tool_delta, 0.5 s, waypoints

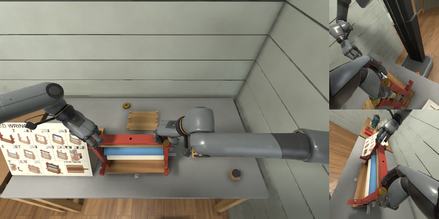R 7 561 294, 2 100 0, -88 1 48, 35, tips 17 21 123, 26 72 124, 6 73 124, -13 40 67. L -292 559 295, -1 100 0, -92 -1 40, 36, tips 17 -20 123, 26 -72 124, 6 -73 125, -13 -40 67. Base. Head 0 50. Camera 851, 0 77 64, 100 0 0

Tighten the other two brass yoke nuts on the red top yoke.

R498500498499500402501t500500500i500500500m500500500r500500499 L500499501501500413501t500500500i500500500m500500500r500500500 B500500500
